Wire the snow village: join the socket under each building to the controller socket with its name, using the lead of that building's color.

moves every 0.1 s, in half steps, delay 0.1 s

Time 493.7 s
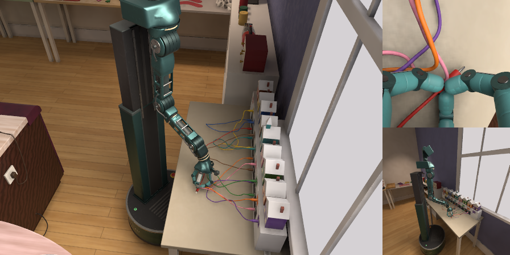C542 R518821492478583448404472495006t500488636i506503635m488507637e472737562

R487490507i497499498m506497497
R489488507i498499499m505497497
R491484506
R493478506i499499500m506497496
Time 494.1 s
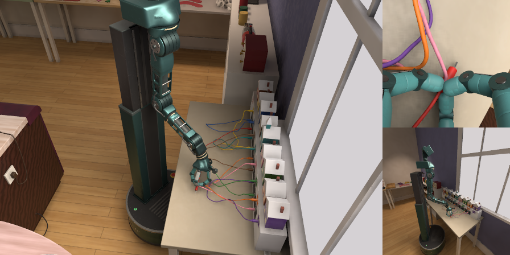C542 R516819494478583448404472495004t500488636i504502634m488507637e470736563

R497484503t500505497i498499498m506496495
Rt500506497i497498498m507496495
R498500500t500507496i496498497m508495494
Rm509495494
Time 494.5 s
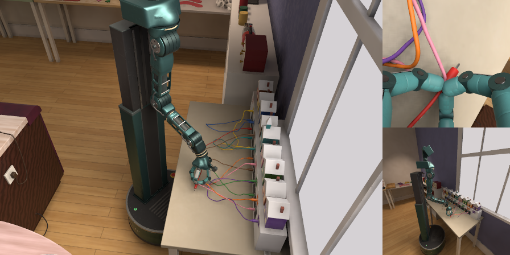C542 R516817494478583448404472495003t500488637i503502634m489506637e469736565

Rt500508495i495497496m510494493
hold
hold
hold
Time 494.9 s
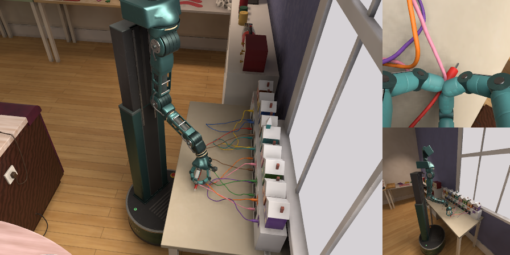C542 R516817494478583448404471495002t500488637i503502633m489506637e469736565

hold
hold
hold
hold
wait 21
